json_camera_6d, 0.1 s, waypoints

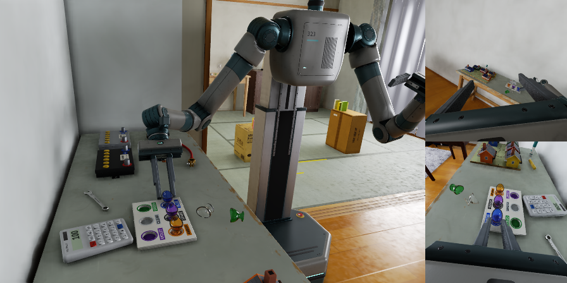R -133 150 818, 20 88 -42, -95 7 -31, 28. L 579 -131 819, -76 25 -60, -59 -64 49, 128. Camera 443, 4 -95 -32
{"right": {"position": [-0.133, 0.150, 0.818], "rotation": [0.246, -0.464, -0.851, -0.949, 0.065, -0.310], "gripper": 0.028}, "left": {"position": [0.579, -0.131, 0.819], "rotation": [0.264, -0.727, -0.634, -0.593, -0.640, 0.488], "gripper": 0.128}}

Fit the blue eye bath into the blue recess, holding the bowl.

{"right": {"position": [-0.133, 0.155, 0.819], "rotation": [0.245, -0.462, -0.852, -0.949, 0.065, -0.309], "gripper": 0.027}, "left": {"position": [0.579, -0.130, 0.819], "rotation": [0.264, -0.728, -0.632, -0.593, -0.640, 0.489], "gripper": 0.128}}
